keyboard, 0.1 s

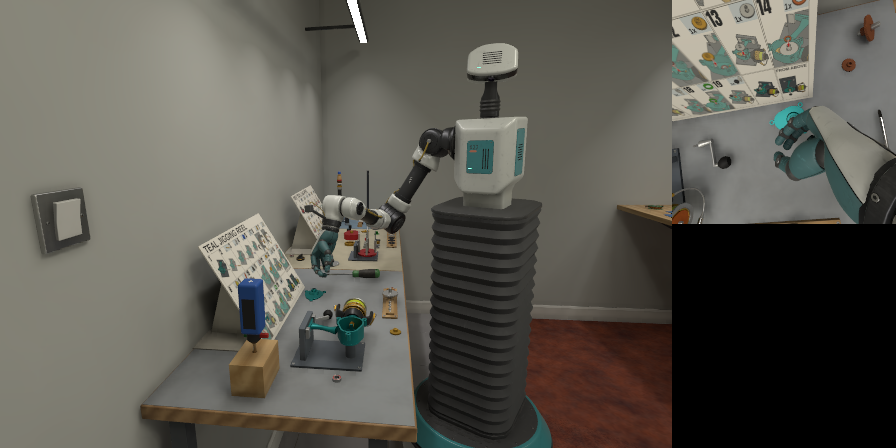R -44 408 1179, 21 66 -72, -61 66 42, 9, tips 16 37 122, 23 61 125, 6 61 124, -10 40 65, -21 39 59. Base. Camera 1300, 0 21 98, 100 2 0

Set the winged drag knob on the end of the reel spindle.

> a6 w13 i2 q2 j2 z12
